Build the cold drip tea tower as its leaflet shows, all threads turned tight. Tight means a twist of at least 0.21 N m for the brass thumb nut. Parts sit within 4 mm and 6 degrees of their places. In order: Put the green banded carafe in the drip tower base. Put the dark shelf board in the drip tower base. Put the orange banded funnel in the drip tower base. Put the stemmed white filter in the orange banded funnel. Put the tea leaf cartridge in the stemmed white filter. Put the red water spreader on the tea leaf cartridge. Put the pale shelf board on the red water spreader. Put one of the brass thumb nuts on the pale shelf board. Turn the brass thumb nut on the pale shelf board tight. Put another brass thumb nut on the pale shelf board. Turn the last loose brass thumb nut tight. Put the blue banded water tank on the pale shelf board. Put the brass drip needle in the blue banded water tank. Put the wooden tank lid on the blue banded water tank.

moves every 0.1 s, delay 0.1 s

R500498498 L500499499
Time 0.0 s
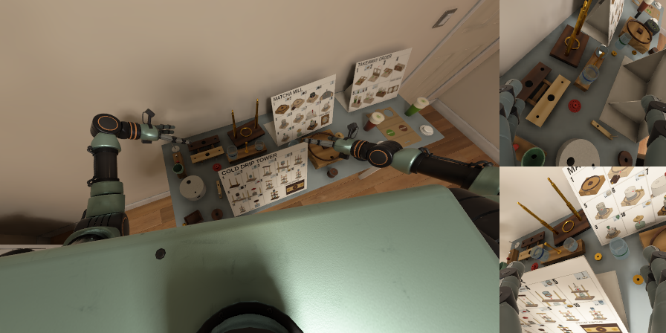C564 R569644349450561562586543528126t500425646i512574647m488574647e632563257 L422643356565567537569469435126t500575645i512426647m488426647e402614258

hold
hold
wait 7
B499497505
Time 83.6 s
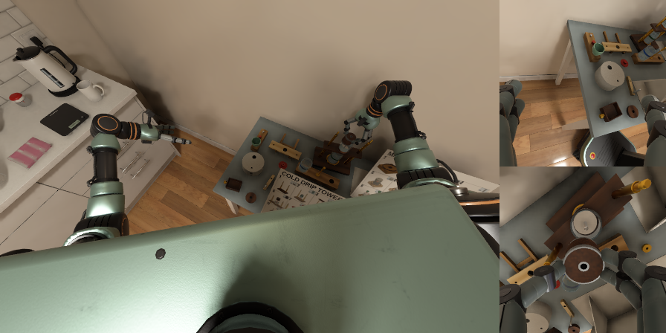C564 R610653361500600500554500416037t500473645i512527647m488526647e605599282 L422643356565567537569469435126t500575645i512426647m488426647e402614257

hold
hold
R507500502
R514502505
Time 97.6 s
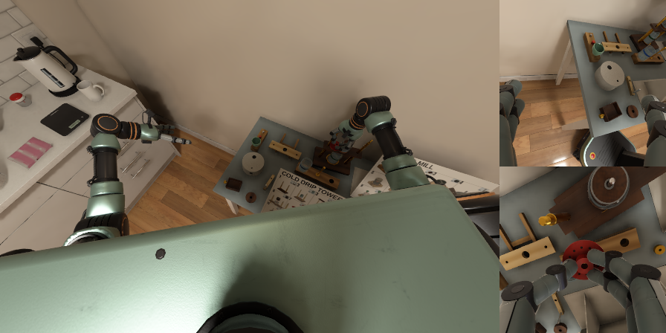C564 R601658356500600504568503427010t500486645i512513646m488512646e606602275 L422643356565567537569469435126t500575645i512426647m488426647e402614257

R527503507497500499500
R516504505
hold
R501499499
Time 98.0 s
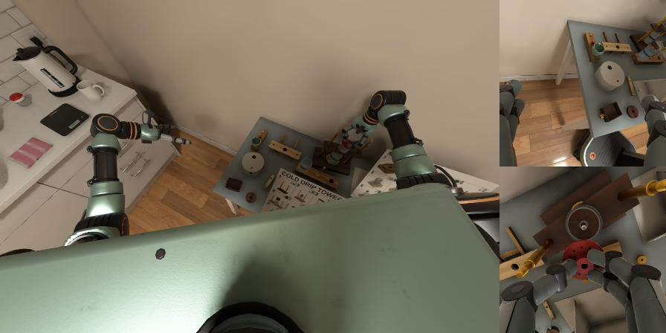C564 R611660358500600500568500427010t500486645i512513646m488512646e605600279 L422643356565567537569469435126t500575645i512426647m488426647e402614257

hold
hold
R500499499500500500500
R501499501
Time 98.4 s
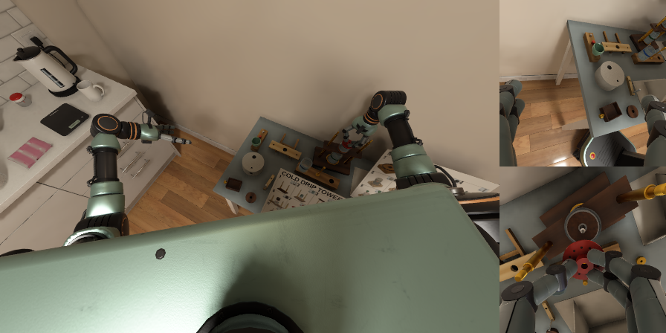C564 R611660359500600500568500427010t500486645i512513646m488512646e605601279 L422643356565567537569469435126t500575645i512426647m488426647e402614257

R507501507
R513503512
R514503513
R511502510
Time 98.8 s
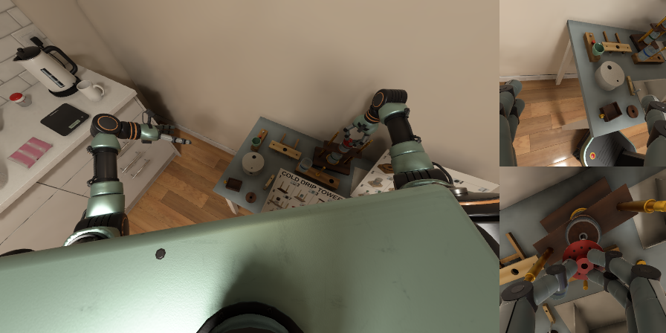C564 R615661362500600500568500427010t500486645i512513646m488512646e603600284 L422643356565567537569469435126t500575645i512426647m488426647e402614257

R506501505
hold
hold
hold
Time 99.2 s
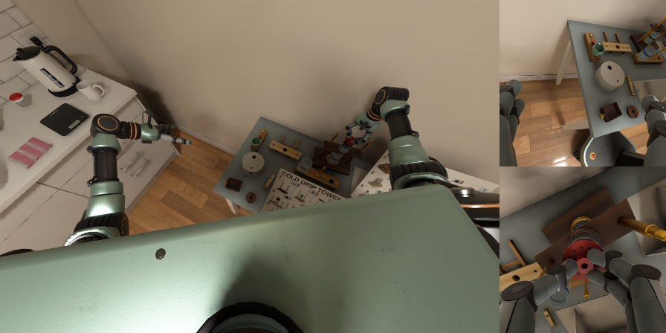C564 R617662364500600500568500427010t500486645i512513646m488512646e602599286 L422643356565567537569469435126t500575645i512426647m488426647e402614257

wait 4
Ri500490496
hold
R499500498
R499501498
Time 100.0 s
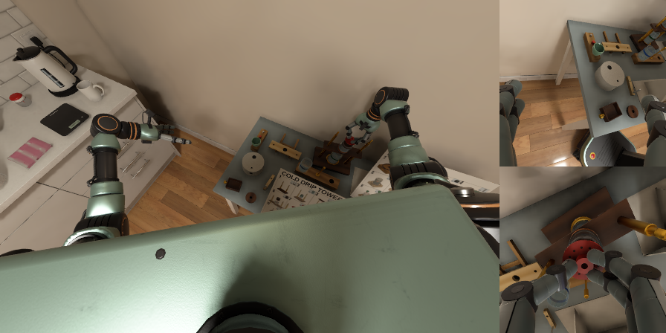C564 R617662364500600500568500427010t500486645i512513646m488512646e602599286 L422643356565567537569469435126t500575645i512426647m488426647e402614257

R499503498
R500504498
R500504498
R499503499
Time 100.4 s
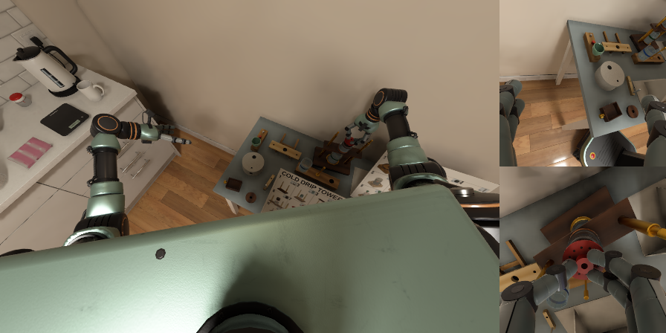C564 R617663364500600500568500427010t500486645i512513646m488512646e601600286 L422643356565567537569469435126t500575645i512426647m488426647e402614257

R499503499
R499503499
R500504499
R500504499
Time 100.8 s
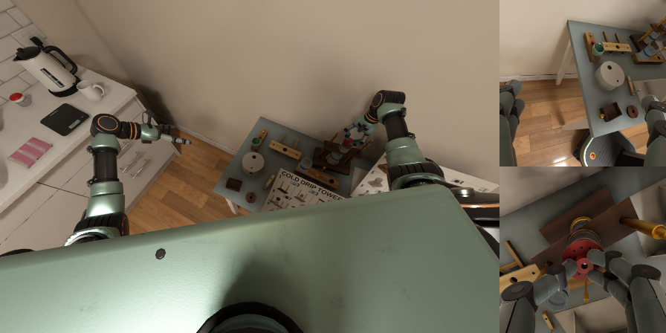C564 R617665364500600500568500427010t500486645i512513646m488512646e601600286 L422643356565567537569469435126t500575645i512426647m488426647e402614257

R500503498
R499502498
hold
hold
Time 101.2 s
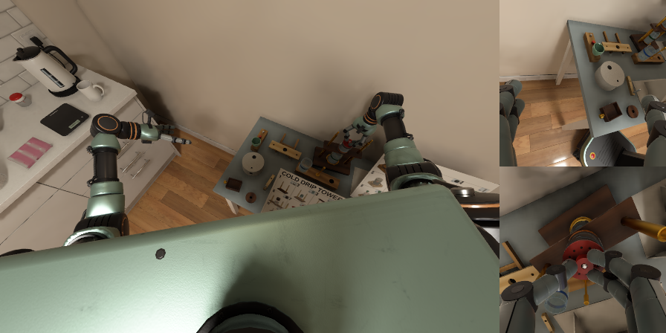C564 R617667364500600500568500427010t500486645i512513646m488512646e600600286 L422643356565567537569469435126t500575645i512426647m488426647e402614257

Rt500508497i500491497
R500499499t500504499i500496499m500497499
Rt500499500i500501500m500501500
Rt500499500i500502500m500502500
Rt500498500i500503500m500503500
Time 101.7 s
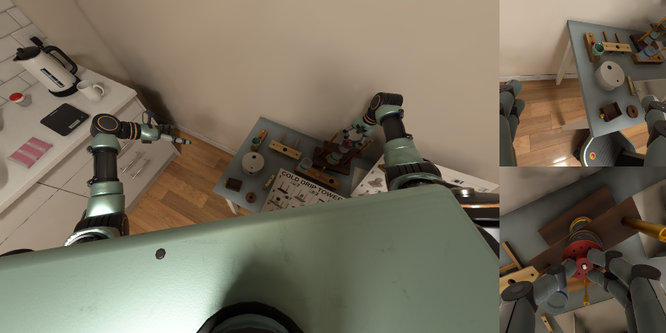C564 R617667364500600500568500427012t500484646i512514647m488512647e600600287 L422643356565567537569469435126t500575645i512426647m488426647e402614257

Rt500497500i500504500m500504500
Rt500494500i500506500m500507500
Rt500496500
Ri500503500
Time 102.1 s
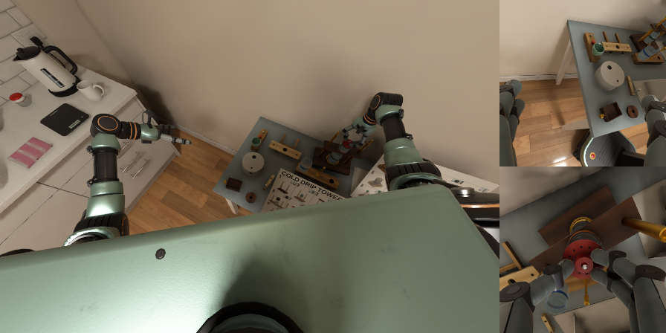C564 R617667364500600500568500427022t500480646i512519647m488518647e600600287 L422643356565567537569469435126t500575645i512426647m488426647e402614257

Rt500499500
hold
hold
R500489498
R499479498t500496500i500504500m500504500
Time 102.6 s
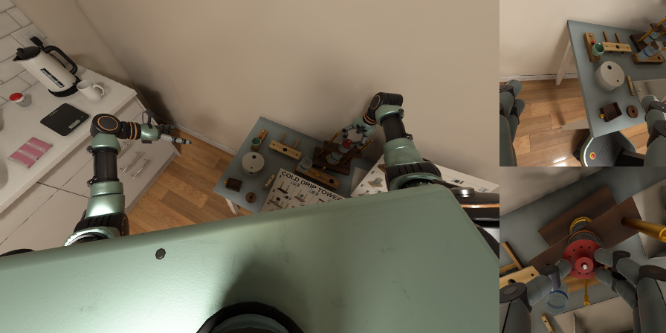C564 R617667364500600500568500427026t500478646i512521647m488521647e600600286 L422643356565567537569469435126t500575645i512426647m488426647e402614257

R499469496500499500500t500488500i500512500m500512500
R497465491501497500500t500480500i500520500m500520500
R494467479502492500500t500483500i500517500m500517500
R488476467502487500500
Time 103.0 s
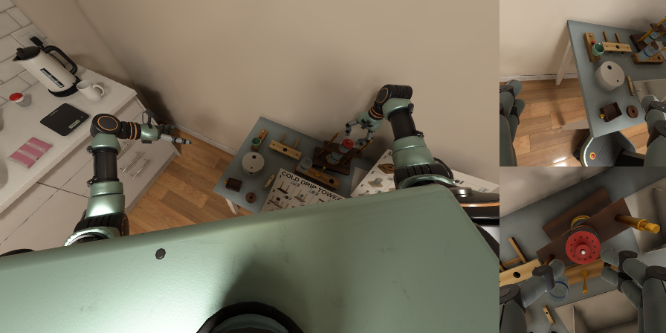C564 R616655362501600501570500429054t500464646i512535647m488535647e608597280 L422643356565567537569469435126t500575645i512426647m488426647e402614257

R483492464502483500500
R481507469503481500500
R480519475503480500500
R480523479503481500500
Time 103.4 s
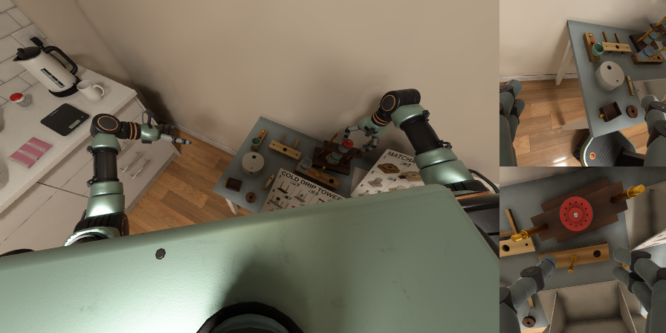C564 R610653350501600505585502448067t500457646i512541647m488542647e617592267 L422643356565567537569469435126t500575645i512426647m488426647e402614258

R479526480503481500500
R480525480503481500500
R480525480503481500500
R479524479503480500500
